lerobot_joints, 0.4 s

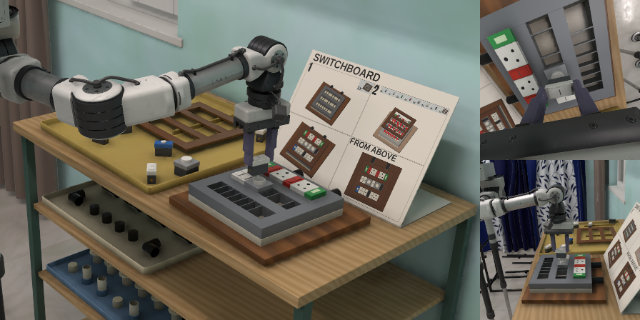R joints 93 89 -81 87 90 -99 -84, 603 -433 134, 0 2 -100, -98 21 1, 43. Torso joints 642. Base. Camera -545 -1455 818, 66 62 -41, 70 -71 5
{"j1.pos": 93.3, "j2.pos": 89.1, "j3.pos": -81.1, "j4.pos": 86.9, "j5.pos": 89.6, "j6.pos": -99.1, "j7.pos": -84.3, "grip.pos": 39, "t1.pos": 642.3, "forward.pos": 0.0, "left.pos": 0.0, "turn_left.pos": 0.0}

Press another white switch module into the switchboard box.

{"j1.pos": 91.9, "j2.pos": 88.8, "j3.pos": -82.0, "j4.pos": 79.8, "j5.pos": 88.2, "j6.pos": -98.0, "j7.pos": -96.3, "grip.pos": 30, "t1.pos": 642.1, "forward.pos": 0.1, "left.pos": 0.0, "turn_left.pos": 0.0}
